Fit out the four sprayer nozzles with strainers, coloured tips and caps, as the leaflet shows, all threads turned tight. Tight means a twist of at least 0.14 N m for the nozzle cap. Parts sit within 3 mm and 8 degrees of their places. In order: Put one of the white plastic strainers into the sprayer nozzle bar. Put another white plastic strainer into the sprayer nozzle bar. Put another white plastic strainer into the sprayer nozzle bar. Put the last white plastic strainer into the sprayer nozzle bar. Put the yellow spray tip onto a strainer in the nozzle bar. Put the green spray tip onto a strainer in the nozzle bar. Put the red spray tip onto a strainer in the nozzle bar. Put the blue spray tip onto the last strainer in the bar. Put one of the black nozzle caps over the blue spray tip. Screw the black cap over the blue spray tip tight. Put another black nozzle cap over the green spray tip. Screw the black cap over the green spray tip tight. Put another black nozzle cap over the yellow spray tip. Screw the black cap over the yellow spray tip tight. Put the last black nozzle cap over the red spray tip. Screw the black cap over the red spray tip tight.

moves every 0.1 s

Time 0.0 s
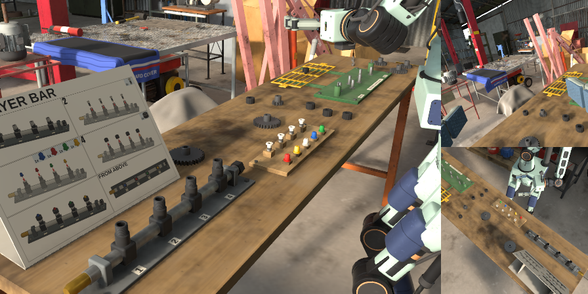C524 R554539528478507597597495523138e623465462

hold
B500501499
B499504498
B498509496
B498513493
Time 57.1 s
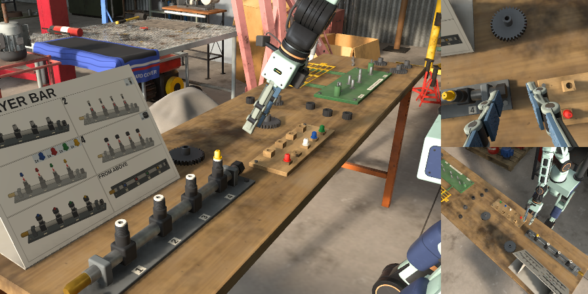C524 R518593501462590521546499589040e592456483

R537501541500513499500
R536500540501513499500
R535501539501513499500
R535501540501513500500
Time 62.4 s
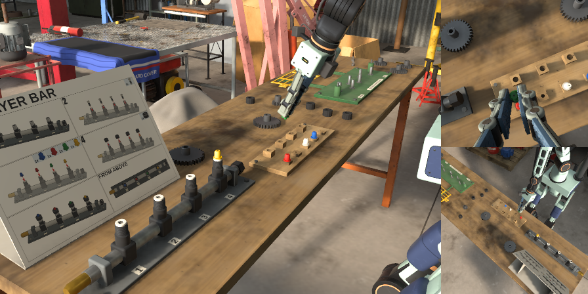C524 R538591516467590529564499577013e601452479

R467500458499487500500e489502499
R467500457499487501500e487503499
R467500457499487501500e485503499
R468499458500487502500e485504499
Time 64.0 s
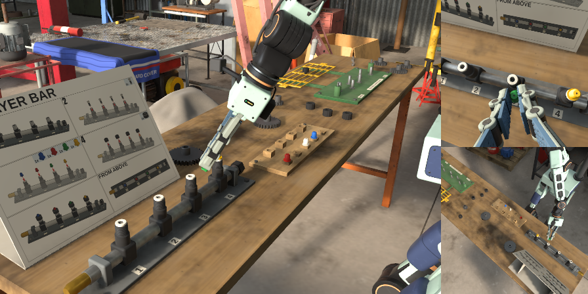C524 R491596457450587504507499600013e572465481

hold
hold
R495500500
R489500500
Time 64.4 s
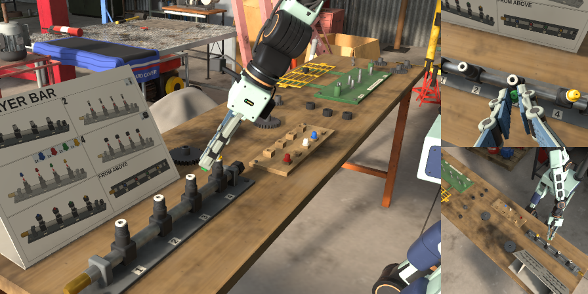C524 R491596457450587504506499600013e571465481

R484501500
R482502501
R486503501
R493504501
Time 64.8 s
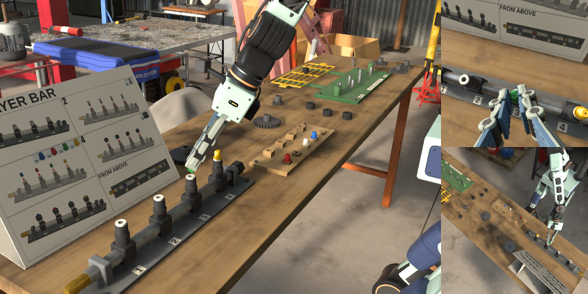C524 R484597457450587504506499600013e567468480

R498505500
R499507500
R500507500
R500506500
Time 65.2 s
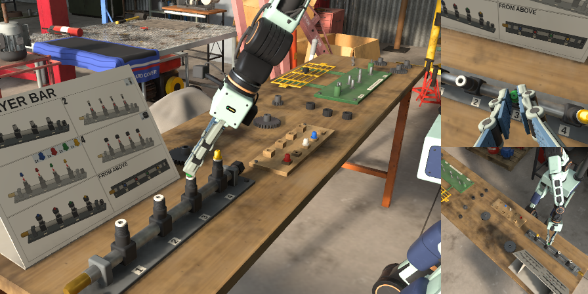C524 R483600457450587504506499600013e565470481

R500504500
hold
hold
R500501500500500500527
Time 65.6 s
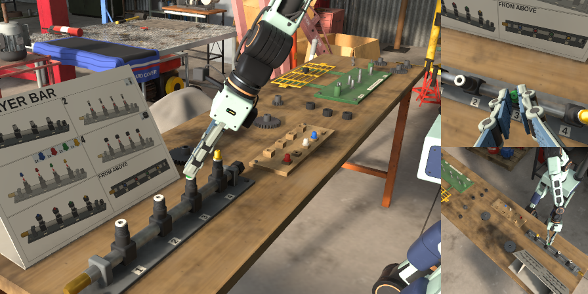C524 R483601457450587504506499600013e565471482

hold
R500500500
hold
hold
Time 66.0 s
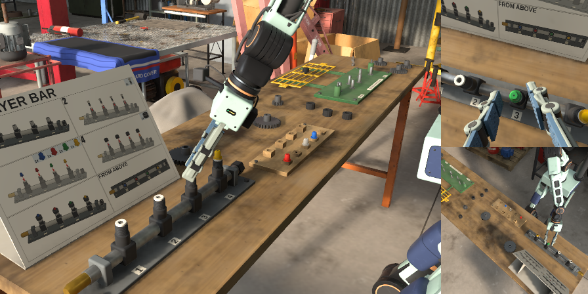C524 R483601457450587504506499600040e565471482

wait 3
R500493501
R503486504500501500500e511489497
R514484513499505499500
R526487525499508498500
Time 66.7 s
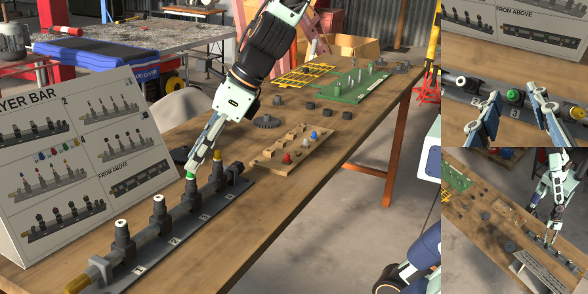C524 R486596460451587505509500600040e569467481

R534491533499509498500
R538496537499511497500
R539499539499512497500
R540501539499512497500
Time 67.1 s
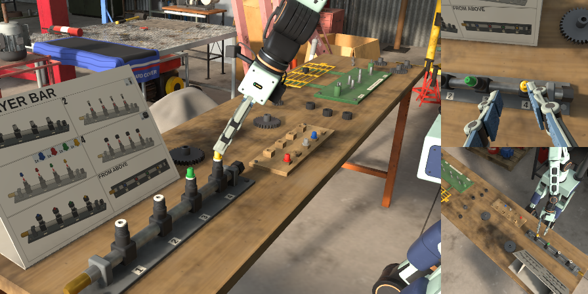C524 R502593475455589511525501597040e582459480

R540503538499512498500
R538505537500512498500
R538510537500512498500
R538514536500512498500
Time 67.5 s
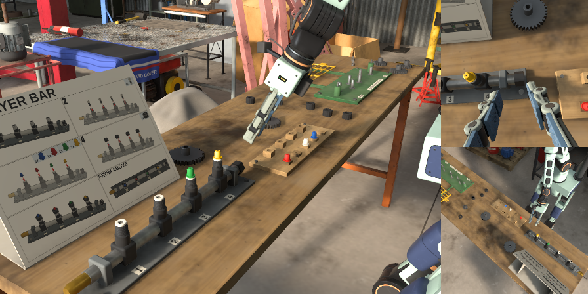C524 R519596492459590518542501591040e591457484

R537520535500512498500
R535524535501512498500
R532525532501511499500e512521539
R529525527501510499500e512522537
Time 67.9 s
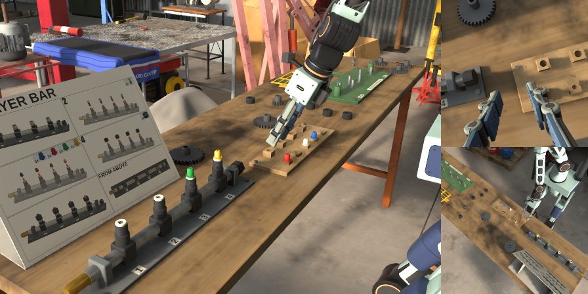C524 R535605506465590524557500582040e597463499

R522520521500508499500e508518528
R514513513500505499500e505512517
R506505506501503500500
hold
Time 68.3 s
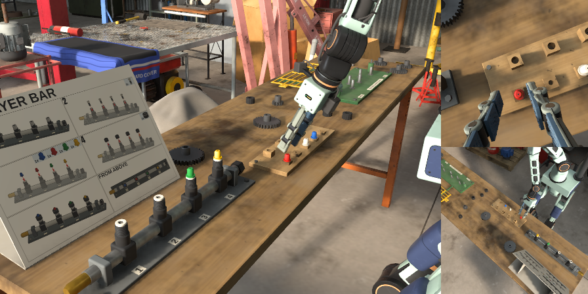C524 R542611513467590527564500577040e600469508

hold
hold
R500505501
R501511502
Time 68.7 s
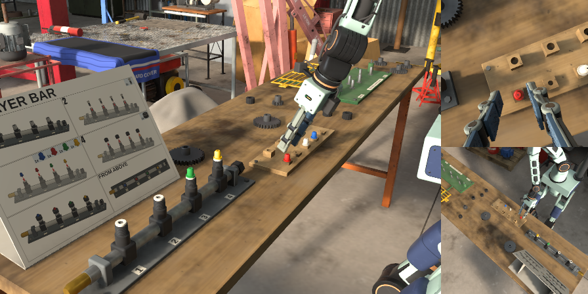C524 R542612513467590528564499577040e600470508

R500514502
R500514502
R500512500
R501510500
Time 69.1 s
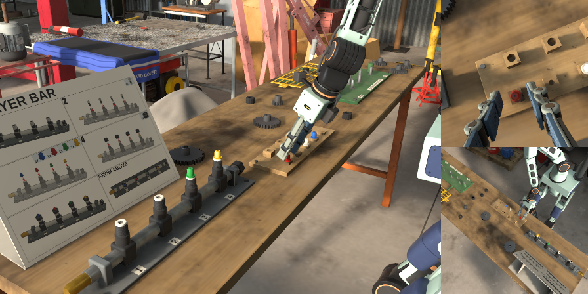C524 R542618514467590528564500577040e599477515

hold
hold
R500500500
R500500500500500499460
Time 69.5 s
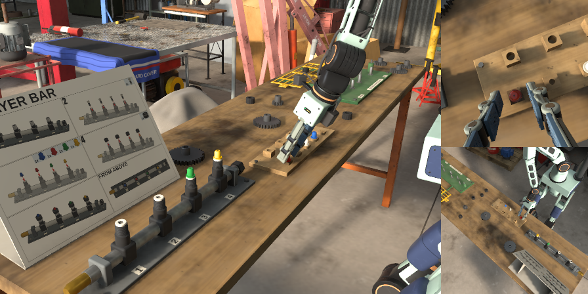C524 R542619514467590528564499577040e599478516

hold
R500500500500500500500
hold
hold
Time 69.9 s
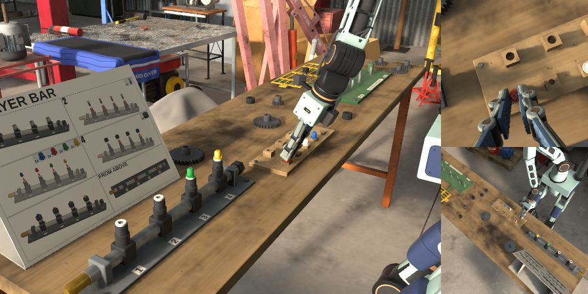C524 R542619514468590528564499577013e598478516

hold
hold
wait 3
R499493500
R499484500
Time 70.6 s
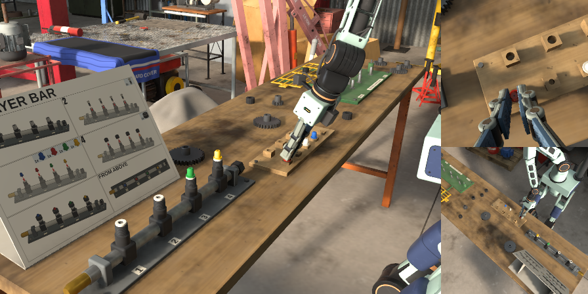C524 R542618514468590528564499577012e598477515

R497472500500499500500
R493463499
R487460496500498499500
R481462492500496499500
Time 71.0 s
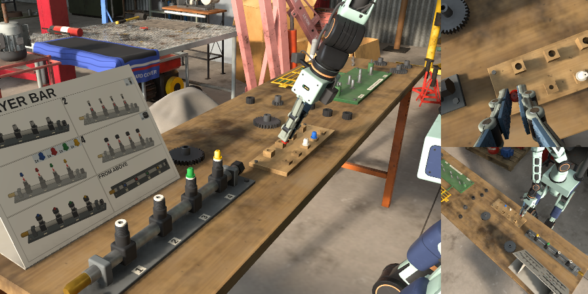C524 R539604513468591527563499578012e599461497

R478469483499494499500
R478475475499493499500
R474482468500491500500
R472490460500490500500
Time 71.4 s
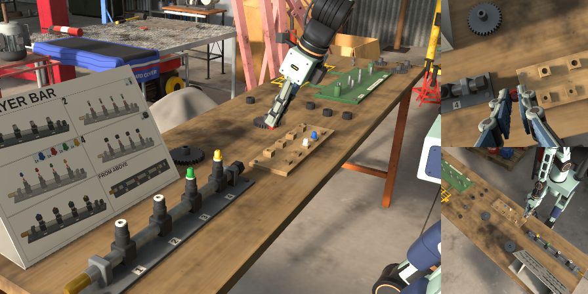C524 R529592503466591523554499584012e595453476

R470496456499489499500
R470499456499488499500
R470501456499487500500
R468500457499487500500
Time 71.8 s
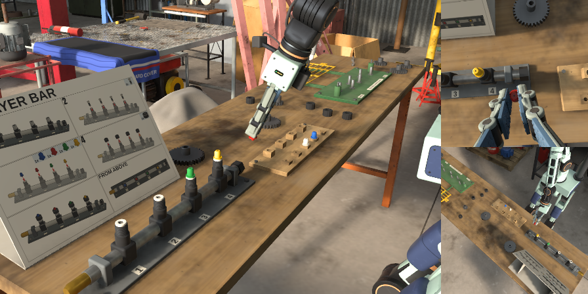C524 R515591483464592516538499593012e589454474

R466500457499488500500
R465500458499488501500e478512508
R465500459499488501500
R465499459499488501500
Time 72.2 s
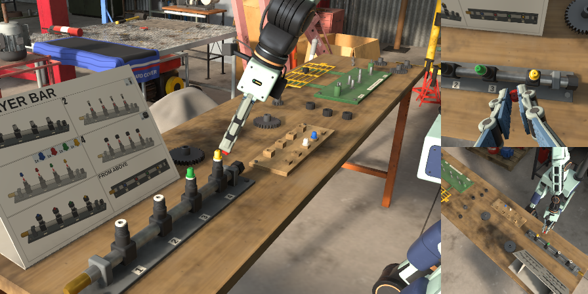C524 R500591465462592509520499598012e579459478

R465501458500488502500
R466504458500488502500
R466507459500488502500
R467509462500488502500
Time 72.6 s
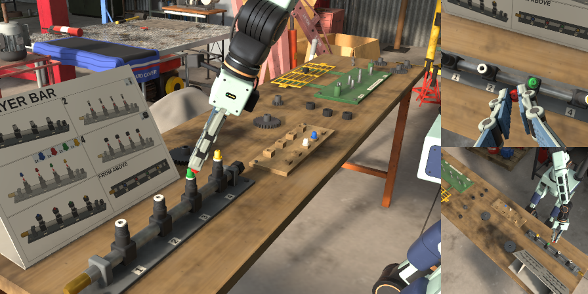C524 R484593447459591502502499600012e566468478

R474508470500491502500
R483506480499494502500
R491503490
R497501497500499501500
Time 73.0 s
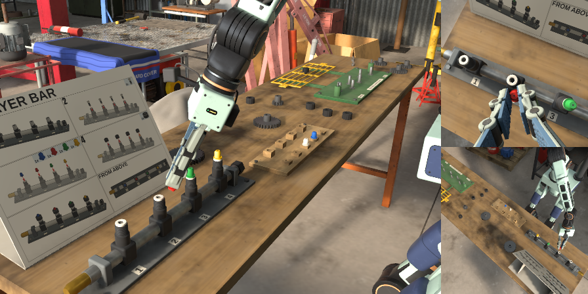C524 R476596437458591497493499600012e559474476

hold
hold
hold
R499500500
R493500500
